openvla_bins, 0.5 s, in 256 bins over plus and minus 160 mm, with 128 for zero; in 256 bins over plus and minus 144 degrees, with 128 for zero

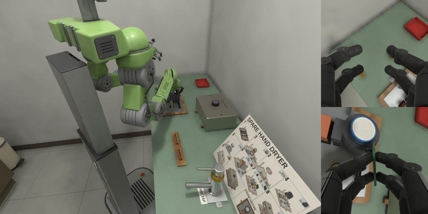R 130 -121 1293, 27 30 92, 84 -53 -8, 0, tips 19 -7 146, 18 7 147, -18 8 146, -18 -7 147. L -23 -412 1424, 49 22 84, 79 31 -54, 36, tips 19 26 147, 18 -26 147, -18 -26 146, -18 26 147. Base. Camera 807, -8 -81 -58

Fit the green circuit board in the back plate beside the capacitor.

132 137 130 119 129 136 0 128 128 128 128 128 128 128 128 128 128 128 128 128 128 129 128 128 128 72 128 128 128 128 128 128 128 128 128 128 128 128 128 128 128
